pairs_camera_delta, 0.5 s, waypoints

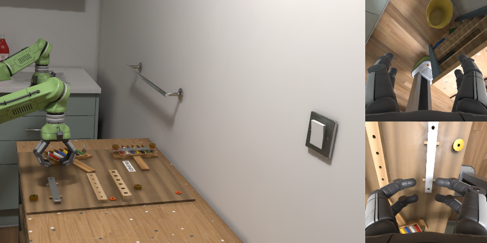R -426 149 1589, -5 98 19, -90 4 -44, 34, tips 18 -25 131, 18 25 131, -18 25 131, -18 -25 130. L -647 -82 2167, -9 96 27, 89 20 -40, 126, tips 18 74 147, 18 -74 147, -18 -74 147, -18 74 147. Base. Camera 701, 9 -96 -27

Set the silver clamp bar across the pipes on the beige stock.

R: position x=+3 y=+31 z=-27 rotation rx=+4.1 ry=+2.9 rz=+3.2 grip=+1 thumb thumb_x=+0 thumb_y=+0 thumb_z=+0 index index_x=+0 index_y=+1 index_z=+0 middle middle_x=+0 middle_y=+0 middle_z=+0 ring ring_x=+0 ring_y=-1 ring_z=+1 | L: position x=+0 y=+0 z=+0 | base forward=+0 left=+0 turn_left=+0.0
